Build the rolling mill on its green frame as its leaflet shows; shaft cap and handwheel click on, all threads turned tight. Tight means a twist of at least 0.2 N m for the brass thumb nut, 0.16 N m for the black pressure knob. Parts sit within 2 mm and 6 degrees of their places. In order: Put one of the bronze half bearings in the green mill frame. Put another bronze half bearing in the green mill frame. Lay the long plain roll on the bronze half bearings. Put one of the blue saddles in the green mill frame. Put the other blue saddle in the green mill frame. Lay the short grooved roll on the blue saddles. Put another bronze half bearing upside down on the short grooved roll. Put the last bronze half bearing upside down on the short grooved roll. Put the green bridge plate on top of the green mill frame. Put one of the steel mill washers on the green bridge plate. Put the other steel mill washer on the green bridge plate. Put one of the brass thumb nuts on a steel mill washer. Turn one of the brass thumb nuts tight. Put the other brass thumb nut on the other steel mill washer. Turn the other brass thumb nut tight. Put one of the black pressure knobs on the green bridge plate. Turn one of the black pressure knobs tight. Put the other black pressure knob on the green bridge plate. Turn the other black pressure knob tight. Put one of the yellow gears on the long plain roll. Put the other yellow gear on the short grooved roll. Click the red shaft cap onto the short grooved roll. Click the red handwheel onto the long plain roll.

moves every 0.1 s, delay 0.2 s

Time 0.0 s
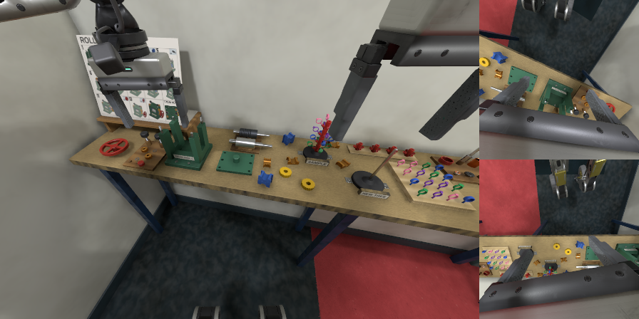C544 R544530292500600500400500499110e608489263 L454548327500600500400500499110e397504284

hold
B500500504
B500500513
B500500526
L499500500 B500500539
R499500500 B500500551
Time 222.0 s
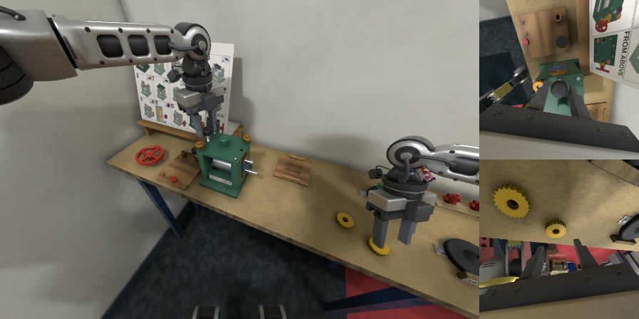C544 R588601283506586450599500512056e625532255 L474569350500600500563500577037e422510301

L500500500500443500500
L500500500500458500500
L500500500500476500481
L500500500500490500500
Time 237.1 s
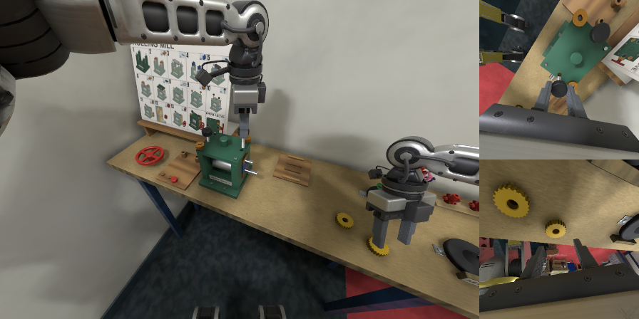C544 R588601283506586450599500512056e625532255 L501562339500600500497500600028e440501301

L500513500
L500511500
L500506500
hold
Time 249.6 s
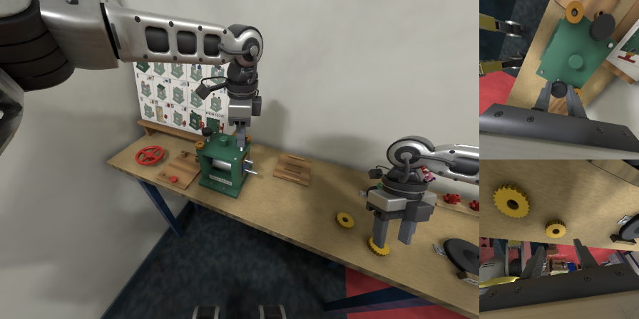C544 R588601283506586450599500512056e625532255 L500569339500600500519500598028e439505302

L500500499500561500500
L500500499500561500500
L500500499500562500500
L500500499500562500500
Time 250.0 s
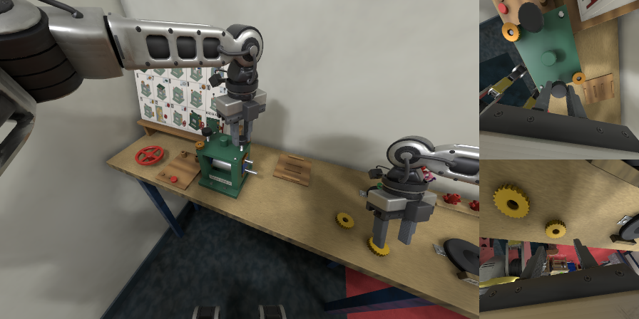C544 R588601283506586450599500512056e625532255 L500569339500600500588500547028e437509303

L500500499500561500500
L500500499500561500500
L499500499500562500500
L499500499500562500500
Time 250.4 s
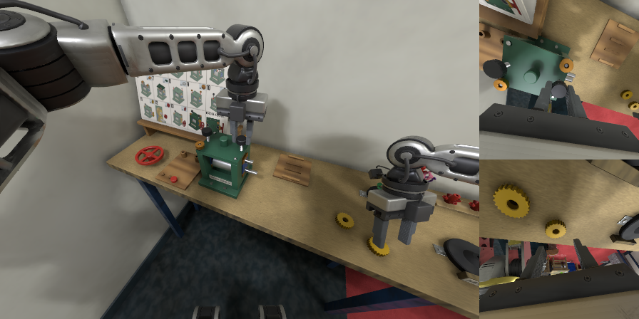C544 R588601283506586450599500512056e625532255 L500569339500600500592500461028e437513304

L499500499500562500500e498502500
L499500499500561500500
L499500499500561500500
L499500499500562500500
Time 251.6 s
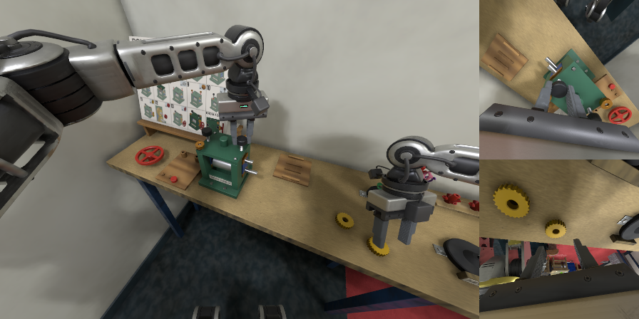C544 R587601283506586450599500512056e625532255 L500569339500600500400500496028e436519305

L500500500500536500509
L500500500500510500500
L500500500500479500500
L500500500500454500500
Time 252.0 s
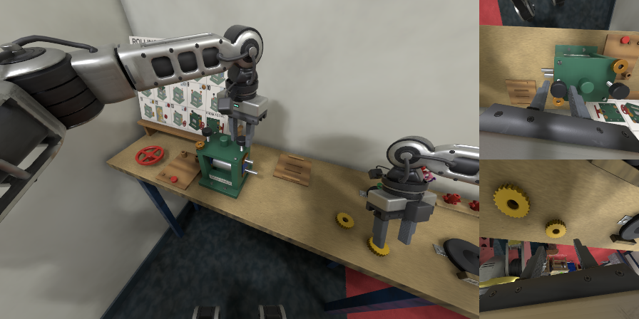C544 R588601283506586450599500512056e625532255 L500569339500600500418500558037e436521306

L500500500500443500500e500494499
L500500500500441500500
L501499500500440500500
L500500500500440500500
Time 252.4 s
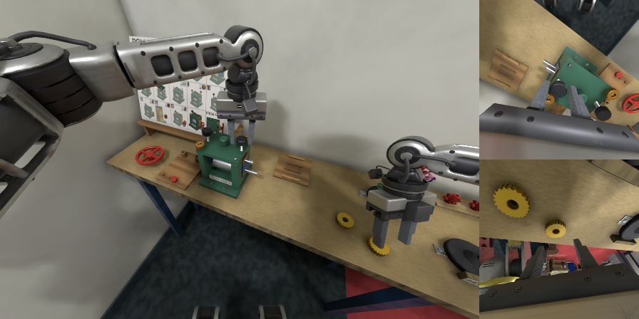C544 R588601283506586450599500512056e625532255 L500569339500600500400500497037e436519305

L500500500500441499500
L500500500500441499500
L500500500500440500500
L500500500500440500500e501493499
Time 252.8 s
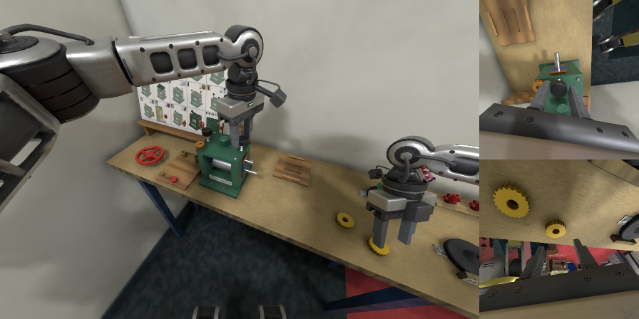C544 R588601283506586450599500512056e625532255 L500569339500600500438500421037e436518305

L500500500500441500500
L500500500500441500500
L500500500500441500500
L500500500500441500500
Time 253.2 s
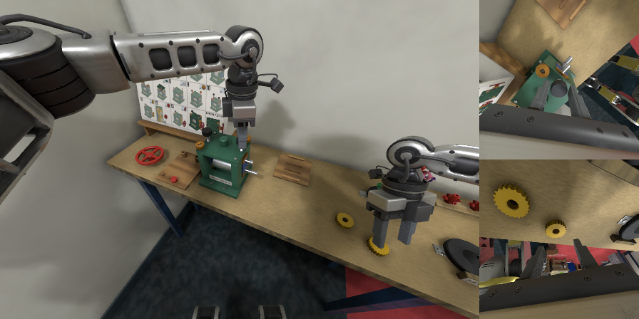C544 R588601283506586450599500512056e625532255 L500569339500600500520500402037e436516305

L500500500500440500500
L500500500500440500500
L500500500500441500500e502491498
L500500500500444500500
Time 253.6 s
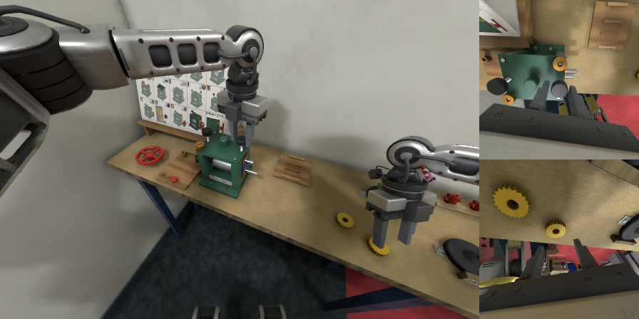C544 R588601283506586450599500512056e625532255 L500569339500600500588500453037e437514304

L500499500500459500500
L500500500500476500481
L500500500500490500500
hold
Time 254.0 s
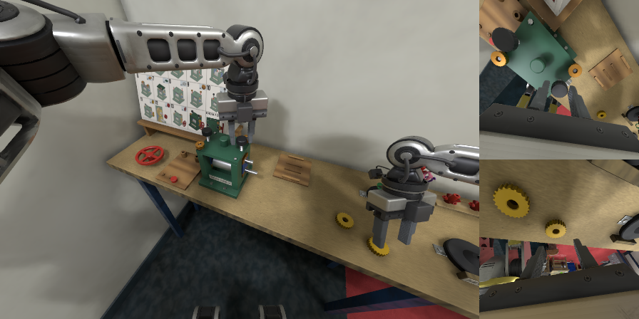C544 R588601283506586450599500512056e625532255 L500569339500600500598500520037e437511304

L500500499500500500500
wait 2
L500500499500525500500
L500500499500550500500
L500500499500561500500
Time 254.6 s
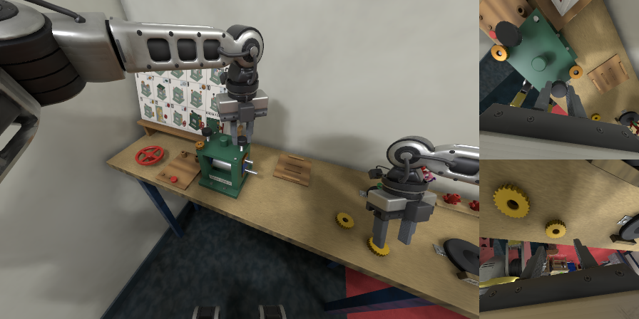C544 R588601283506586450599500512056e625532255 L500569339500600500597500525028e437510303

L500500499500562500500
L499500499500562500500
L499500499500562500500
L499500499500562500500
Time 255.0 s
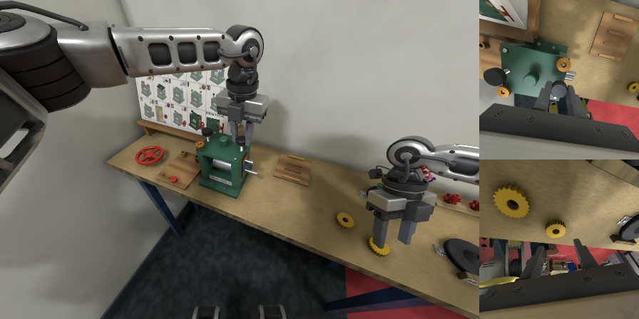C544 R588601283506586450599500512056e625532255 L500569339500600500586500449028e437513304

L499500499500561500500
L499500499500561500500
L499500499500562500500
L499500500500562500500e499502500
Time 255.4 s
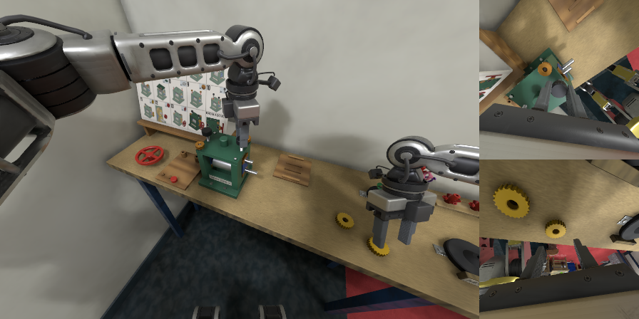C544 R587601283506586450599500512056e625532255 L500569339500600500514500401028e437516305

L499500500500562500500
L499500500500562500500
L499500500500561500500
L499500500500561500500
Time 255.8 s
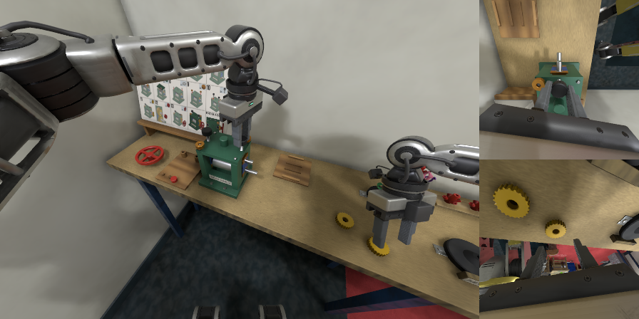C544 R588601283506586450599500512056e625532255 L500569339500600500432500427028e436517305

L499500500500561500500
L499500500500562500500
L500500500500558500500
L500500499500538500500
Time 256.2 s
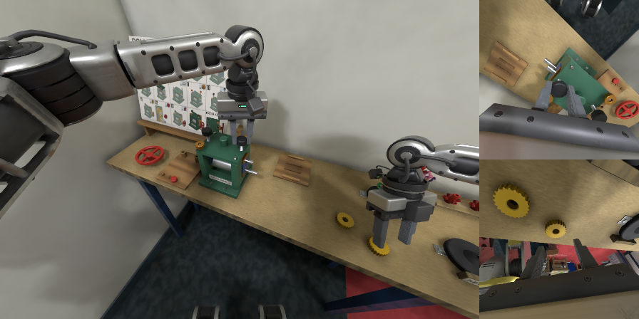C544 R587601283506586450599500512056e625532255 L500569339500600500400500507028e436519305

L499500499500517500500
L500500500
hold
R500501500
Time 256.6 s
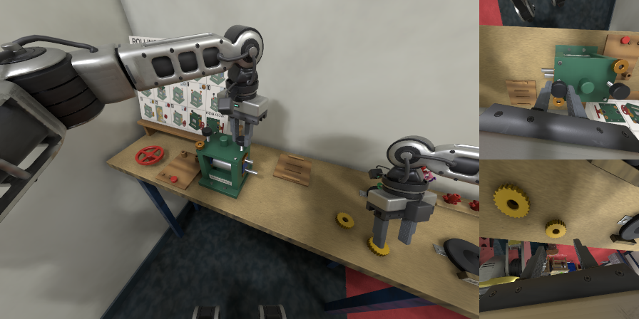C544 R588601283506586450599500512056e625532255 L500569339500600500418500557028e436520306

R500508500
R499515500
R499519500e498501507
R499520500e498502506
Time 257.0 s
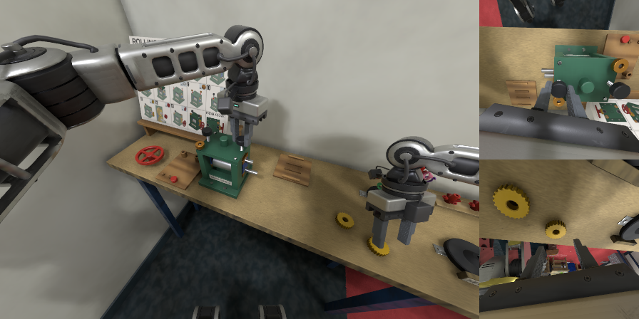C544 R588602283506586450599500512056e625532255 L500569339500600500418500558028e436521306

R500515500e499501504
R500510500
hold
R500501500500500500477 L500500500500501500510
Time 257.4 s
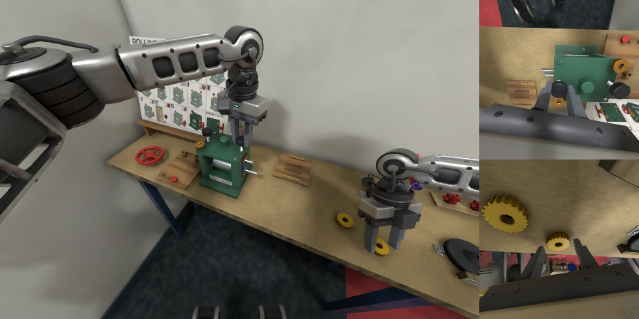C544 R587610283506586450599500512056e624533258 L500569339500600500418500558028e436521306

R500500500 L500500500500501500509
hold
hold
hold
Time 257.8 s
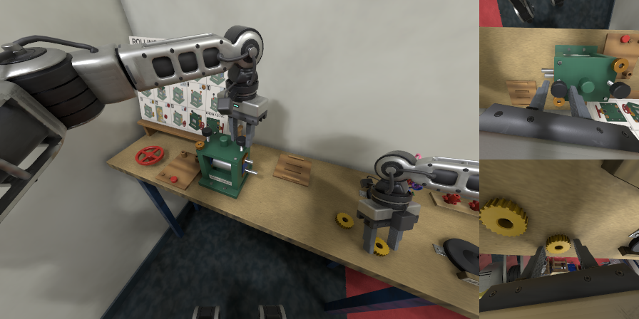C544 R587611283506586450599500512056e624534259 L500569339500600500419500558037e436521306

hold
hold
hold
R500498500501500501500 L500498500
R499489500502499503490 L500487500
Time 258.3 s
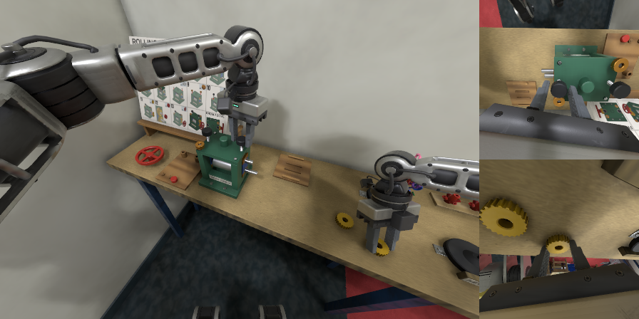C544 R587611283506586450599500512039e624534259 L500569339500600500419500559037e436521306

R498479501503497507500 L500474500501498500540
R493476504506495512500 L498464501502495500540
R486479510508493517500 L495461502503492500540
R471487520512490522500 L484472506503490500537
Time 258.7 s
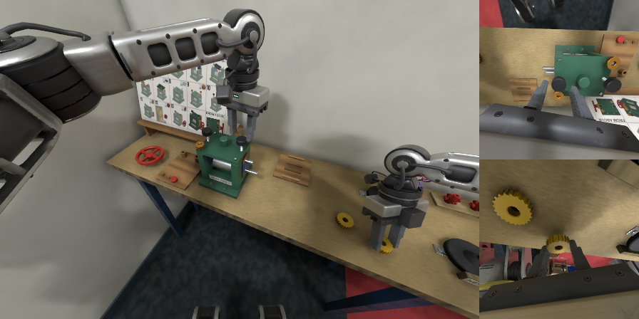C544 R586605284501589454599507515039e625533255 L500562339500600501418500557058e437518305

R457496529516488526500 L470487510503490500500
R447500535521486527500 L455503516504489500500
R443500538524485528500 L445512519504488500500e457504491
R442499540527485527500 L440516520504488500500
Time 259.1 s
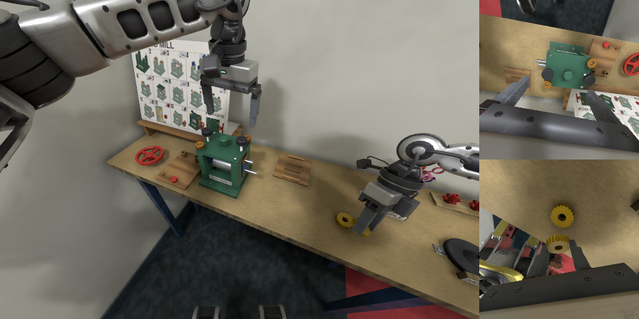C544 R573601293476592470588534533039e626532252 L491552342500600506411497545110e432512303

R442498541530486525500 L439516520505488499500
R442497540532487523500e493507518 L438517520505488499500
R443496540534488521500e491510520 L438517520504488499500
R446496539534490518500e489514522 L439516520504488499500
